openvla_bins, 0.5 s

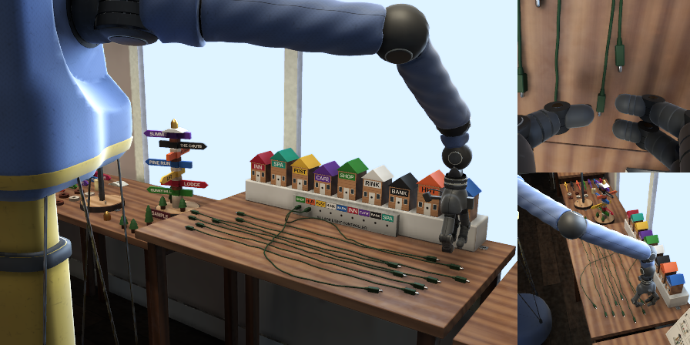R 538 211 1567, 3 97 23, 56 -20 80, 20, tips 0 -22 159, 15 21 160, -15 21 160. Base. Camera 649, 0 -97 -25

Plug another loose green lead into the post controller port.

128 158 135 128 133 129 34 128 128 128 128 128 128 128 128 128 128 128 128
